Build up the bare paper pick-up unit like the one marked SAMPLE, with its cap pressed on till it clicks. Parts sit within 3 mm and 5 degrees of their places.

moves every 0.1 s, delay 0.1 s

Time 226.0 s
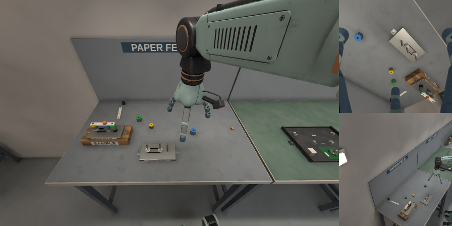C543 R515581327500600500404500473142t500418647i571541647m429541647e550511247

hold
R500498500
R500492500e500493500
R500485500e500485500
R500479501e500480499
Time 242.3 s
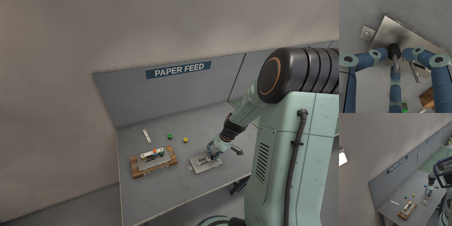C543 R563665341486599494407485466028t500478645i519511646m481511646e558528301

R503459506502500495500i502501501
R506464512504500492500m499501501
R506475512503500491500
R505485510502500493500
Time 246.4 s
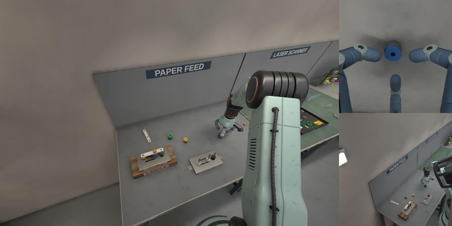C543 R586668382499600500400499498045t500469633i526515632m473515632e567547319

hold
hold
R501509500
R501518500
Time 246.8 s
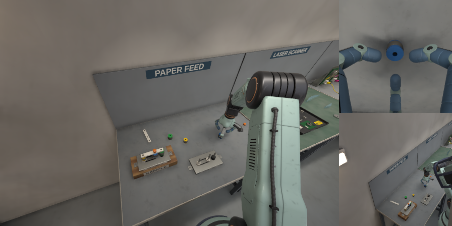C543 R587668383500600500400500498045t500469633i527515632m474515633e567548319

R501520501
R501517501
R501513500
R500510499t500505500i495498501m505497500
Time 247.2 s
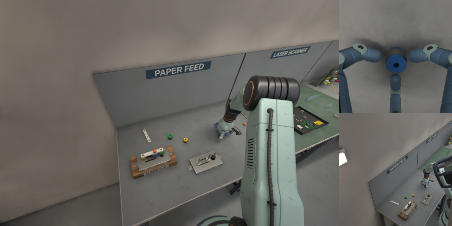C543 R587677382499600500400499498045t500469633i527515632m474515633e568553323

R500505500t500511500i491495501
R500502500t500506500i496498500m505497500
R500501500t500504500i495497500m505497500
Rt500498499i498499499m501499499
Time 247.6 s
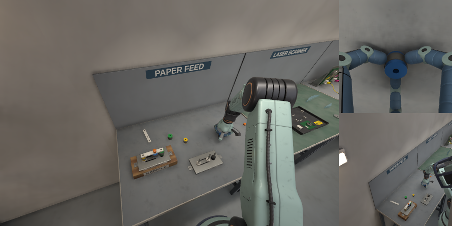C543 R587679383500600500400500498032t500477633i521512633m479512633e568554323

Rt500506496i488493493m511494493
Rt500513491i480489484m519489485
Rt500517490i477487481m522488482
Ri478488483m521488484
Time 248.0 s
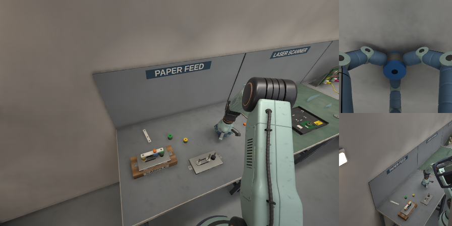C543 R587679382500600500400500498026t500478631i518510631m481510631e568554323

R500498500t500515491m520489485
R499486499t500514491i479489484m519489486
R497473495500501500500t500513492i480489486m518489487
R490468486500503500500i481490486m517490487
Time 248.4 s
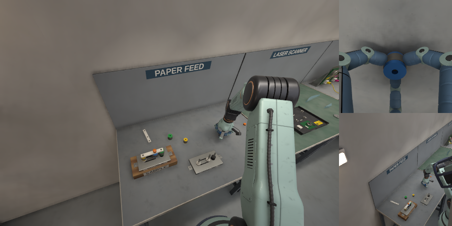C543 R587675382500600500400500498026t500478631i518510632m481511631e568552322

R482469476499505500500t500512493i482490487m517490488
R476475467499507500500t500511493i483491488m516491489
R473480463500508500500m515491490
R472483461500508500500t500510494i484492489
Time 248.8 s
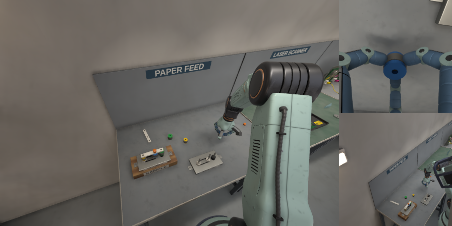C543 R577662369500600501400500509026t500478631i518510632m481511631e561536310

R472484461499508500500m514492491
R472484461499509500500
R472484461499509501500i485492490
R471484461499508501500
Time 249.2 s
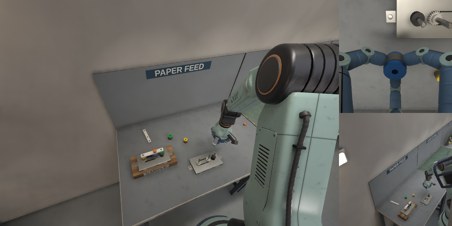C543 R567655354501600501402500520026t500478631i518510632m481511631e556527300

R472485463499508501500
R478488470499507500500
R486492480499504500500
R493496490499502501500
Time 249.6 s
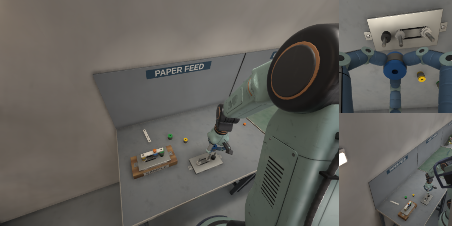C543 R556649340501600501405500530026t500478631i518510632m481511631e550519286

hold
hold
hold
R499511500
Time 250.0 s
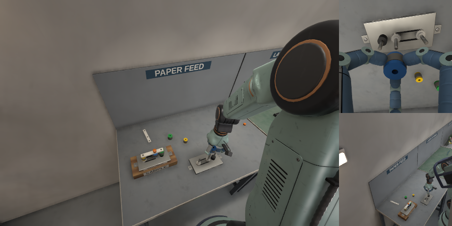C543 R555649338500600500405500531026t500478631i518510632m481511631e549518283

R498521500
R499523500
R500518500
R500516500
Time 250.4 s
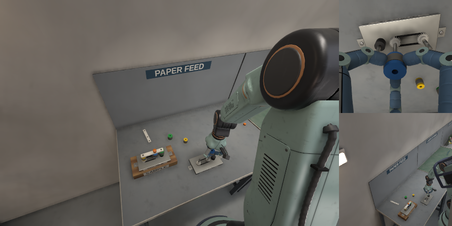C543 R555657338500600499405500531026t500478631i518510632m481511631e550520289

R500516500
R500521500
R500524500
R500520500
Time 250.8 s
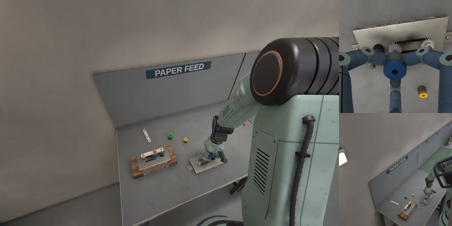C543 R555665338500600500405500531026t500478631i518510632m481511631e550524296

R500513500
hold
R500502500
hold
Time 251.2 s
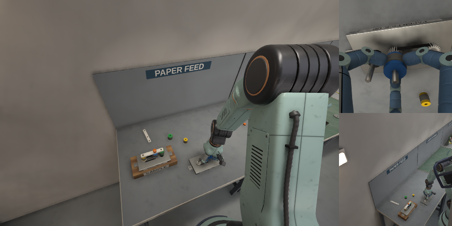C543 R555670338500600500405500531026t500478631i518510632m481511631e550528301

hold
R500500500t500505497i492496495m507496496
R500499500t500500499i499500500m501500500
Rt500498500i502501500m498501500
Rt500496500i503502500m497502500
Rt500493501i506504500m495503500
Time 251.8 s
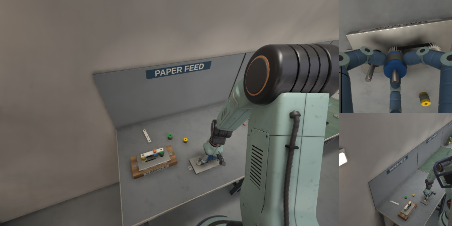C543 R555669338500600500405500531029t500477631i519511632m480511632e550527301

Ri506504500m495503501
R500499500t500497501m497502501
R500487500
R499471500
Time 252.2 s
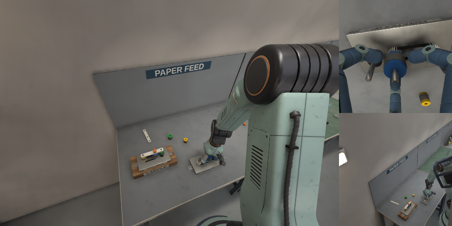C543 R555669338500600500405500531042t500471632i525515632m475514632e550527300

R495461502500499500500
R490459506500498500500t500499500i501500500m499501500
R478474517500496500500
R465498527500494500500m499501500
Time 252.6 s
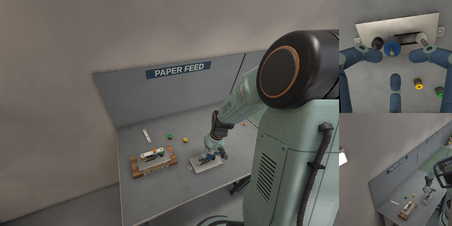C543 R552652340500600500404500529044t500470632i526515632m474515633e547520288

R458512534500493500500
R456514534500492500500
R456514533500492500500
R457515533500492501500
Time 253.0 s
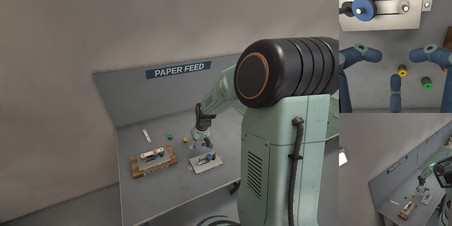C543 R536656352501600500402501520045t500470632i527515632m474515633e542525297

R457515533500493501500
R457515533501493501500
R457514533501492501500
R458514532501492501500
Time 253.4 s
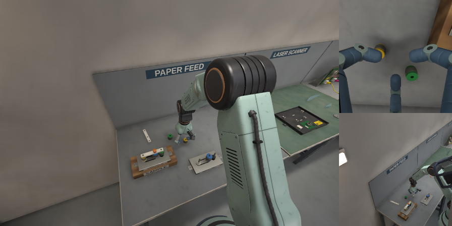C543 R517662366501600499400501509045t500470632i527515632m474516633e532536308

R465512527501494501500
R473510520501496501500
R485505511500498500500
R495502504500499500500
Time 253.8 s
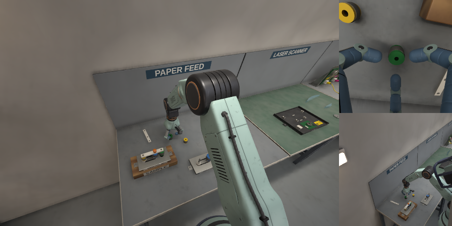C543 R502668378500600500400500500045t500470632i527515632m474516633e525546316

hold
hold
hold
hold
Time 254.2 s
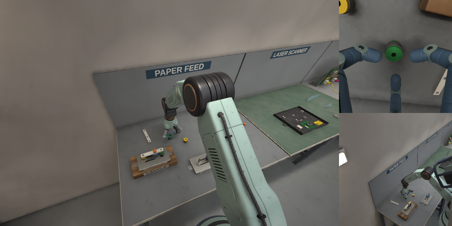C543 R501668379500600500400500499045t500470632i527515632m474516633e524548317

R501509501
R502518501
R502520501
R501516501
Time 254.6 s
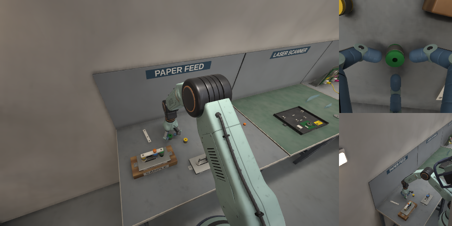C543 R501673379500600500400500499045t500470632i527515632m474516633e523550319

R500512500
R500509500t500504500i495498500m505497500
R500506500t500500501i498499499m503498499
R500503500t500508496i487493494m513492493
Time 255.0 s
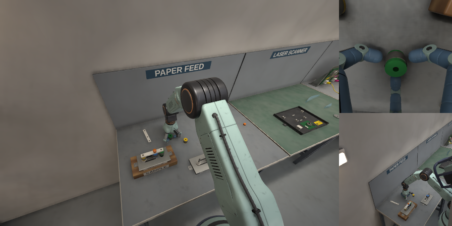C543 R501678379500600500400500499041t500472632i525514632m476514633e523553321

Rt500505500i496498500m504497500
R500500500i498499502m502499502
Rt500500501i498499500m502500500
Rt500508495i486492491m514492491
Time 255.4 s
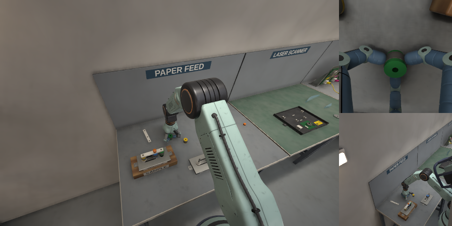C543 R501678380500600500400500499030t500476632i520512632m481511632e523554321

Rt500516489i478487481m522487481
Rt500518488i477487480m523487480
R500497500t500517489
R502485499i477488481m522487481
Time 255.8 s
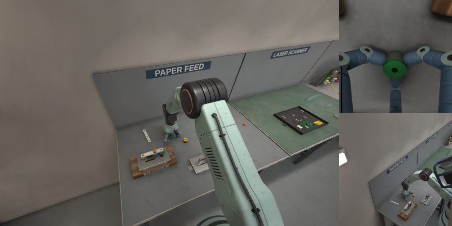C543 R501678379500600500400500499027t500477631i519510630m483510630e523554321

R506472496500499500500t500516490i477489482m521487482
R518468488500497500500t500514490i478489483m520488483
R531472480500495500500t500513492i479490485m519488485
R539480476500494500500i480491486m518489485
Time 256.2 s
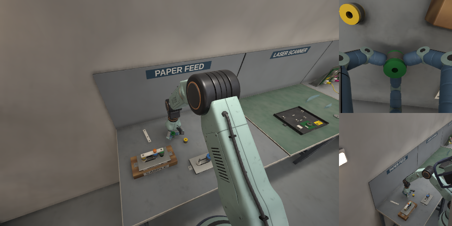C543 R507667376500600500400500495027t500478631i519510630m483510630e526546316

R543486474500494500500t500512492m518489486
R544488473499493499500t500512493i481491487m517489487
R545488472499493499500t500511493
R545488472500493500500i481492487m517490487
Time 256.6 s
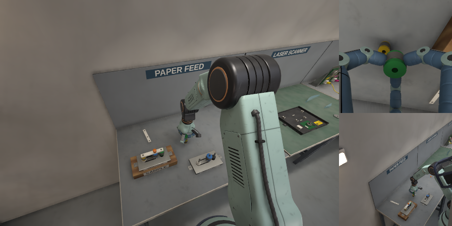C543 R525661365500600500401500486027t500478631i519510631m483510631e536534307

R544488472500493500500
R544488473499493499500
R544488473499493499500
R544488473500493499500
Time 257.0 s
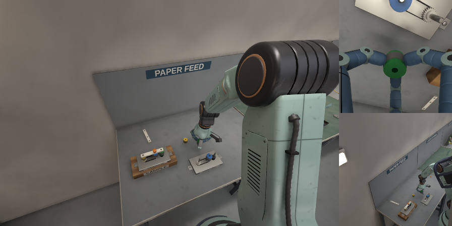C543 R545655353499600500403499475027t500477631i519510630m483510630e545526298

R543488474500494499500
R534491479499495499500
R524494485499496499500
R513497493
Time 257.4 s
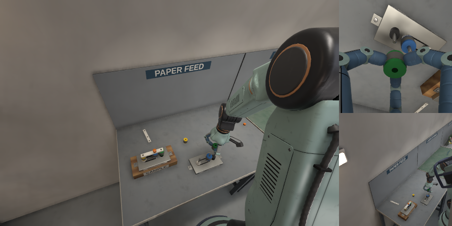C543 R561651342499600500406499467027t500478631i519510630m483510630e551520288

R504499498
hold
hold
R499511501
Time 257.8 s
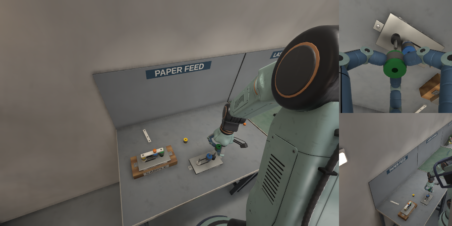C543 R563650341500600500406500466027t500478631i519510630m483510630e552519287

R498520501
R498521500
R499517500
R500515500
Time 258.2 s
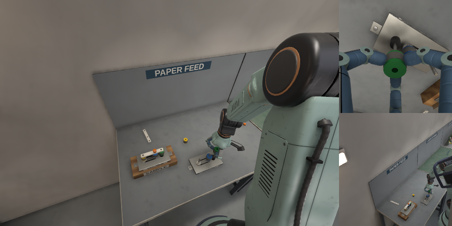C543 R563658341500600500406500466027t500478631i519510630m483510630e553522292

R500514499t500511494i480493487m517489486
R500518499
R500522500
R500518500
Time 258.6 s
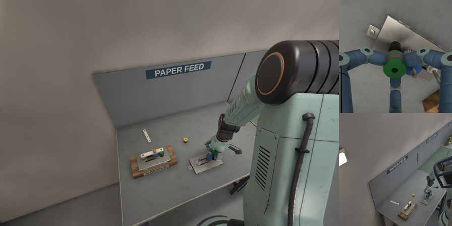C543 R563665341500600500406500466027t500477631i518511630m482510631e554525298

R500511500
R500505500
hold
hold
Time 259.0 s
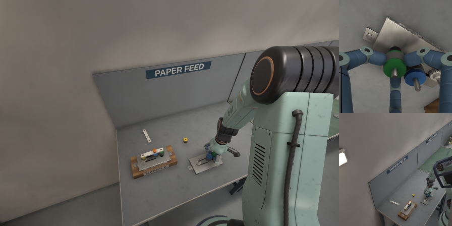C543 R563669341500600500406500466027t500477631i518511630m482510631e554528302

R500500500t500506497i489496494m510494494
R500499500t500500499i499500500m501500500
Rt500498500i502501500m498501500
Rt500496500i504502500m497502500
Rt500494501i505503500m494503500
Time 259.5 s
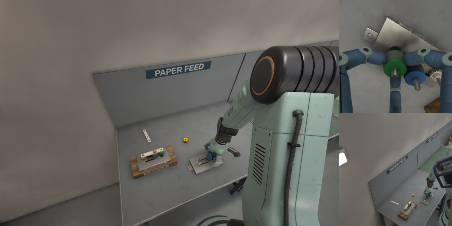C543 R563669341500600500406500466030t500475631i520511631m481511631e554528302

Ri505503501m494504501
R500498500m496503501
R500487500i502501501
R499474500
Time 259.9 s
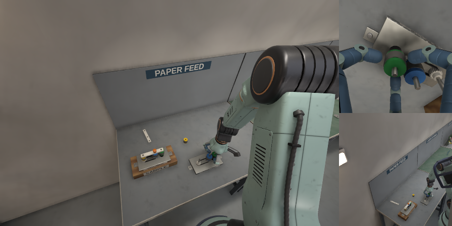C543 R563667341500600500406500466042t500470632i525514632m475515632e554527299

R497464502500501500500
R494461505500502500500t500502501i499499501m501499501
R482477514500505500500t500503500i494497498m506497498
R470498526500509500500t500502500i499499500m501499500
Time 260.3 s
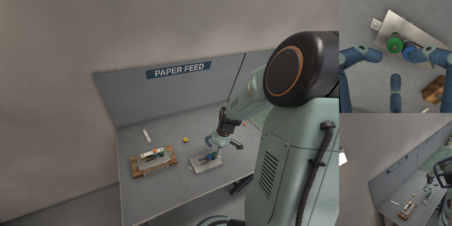C543 R561653343500600501405500468041t500471633i525514632m476514632e552521291

R464513532499511500500
R463517532499511501500i502501501
R464518531500511501500
R464518530501512501500
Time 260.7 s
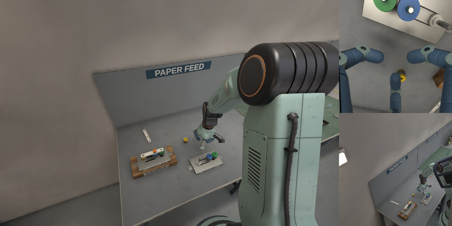C543 R545658356500600499401500484039t500472632i524513632m477513632e546526299

R464518530501512501500
R466518530501511501500
R472515525501508500500
R480510517500506500500
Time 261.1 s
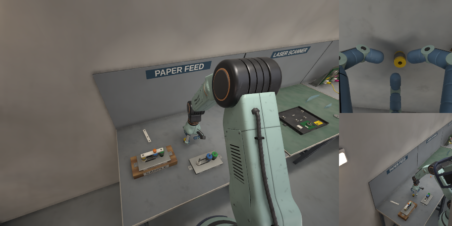C543 R530666369500600500400500501039t500472632i524514632m476514632e539536310

R490504508
R497501503501501501500
hold
hold
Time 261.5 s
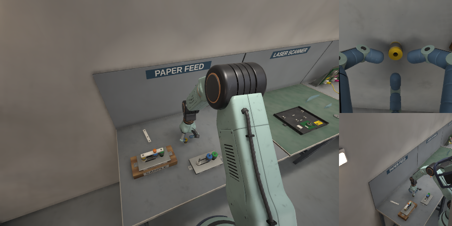C543 R526668372500600500400500505039t500472632i524514632m476514632e536540314

R500510500
R500519500
R500520500
R500515501
